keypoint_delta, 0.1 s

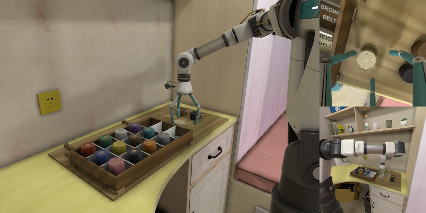R 112 451 1057, 0 100 0, 75 0 66, 109, tips 0 -61 199, 53 30 199, -53 30 200. Base. Camera 494, 0 34 94, 100 0 0

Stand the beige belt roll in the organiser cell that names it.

R500500500504500504496500496t500504500i496499500m503499500 B500500500
